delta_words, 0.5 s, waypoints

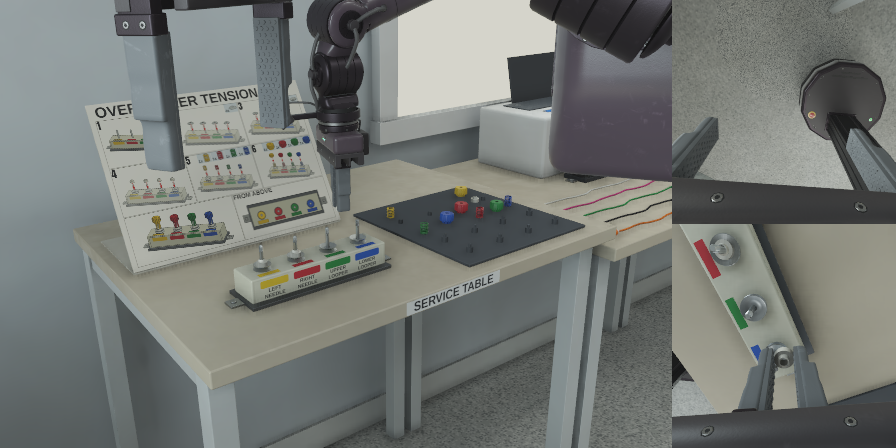R -2 343 1046, 1 100 0, -28 0 96, 16. L -72 86 422, 0 100 0, 43 0 90, 110. Base. Camera 1308, -1 34 94, 100 3 0

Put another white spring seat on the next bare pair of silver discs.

R left 25 down 12 near 39 tipaway 0 close 16 L down 1 tipaway 0
